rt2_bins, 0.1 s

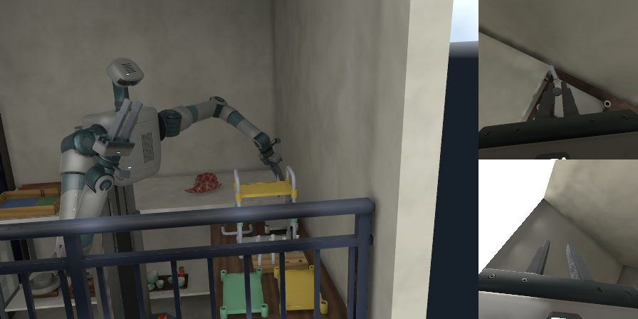R 475 -301 804, 36 34 87, -22 94 -27, 40. L 352 772 239, 13 45 -88, 96 -27 0, 15. Base. Camera 1460 -1136 972, -56 78 -27, 82 57 -5

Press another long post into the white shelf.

0 128 128 128 128 128 128 175 111 127 121 128 128 130 255 128 128 128
